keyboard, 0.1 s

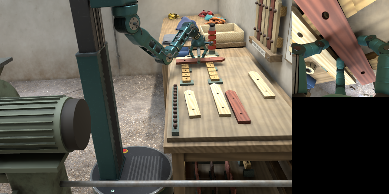R 303 571 1804, 2 99 13, -92 7 -39, 56, tips 0 -33 151, 40 23 152, -26 15 152. Base. Camera 1401, -4 42 91, 100 9 0

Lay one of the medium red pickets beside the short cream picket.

> f1 s1 k1 x15
